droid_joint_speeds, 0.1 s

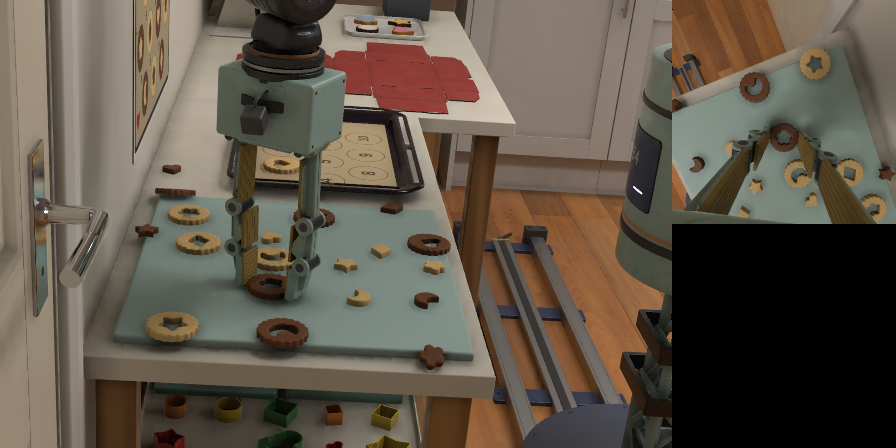R joints -34 51 99 0 30 -27, 698 458 840, 0 0 -100, 87 -49 0, 55. Torso joints 160. Camera 685 1638 1399, -4 -92 -39, -100 2 7

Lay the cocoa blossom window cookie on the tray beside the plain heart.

[0.07, -0.15, 0.13, 0.00, 0.01, -0.07, 0.70, 0.000]
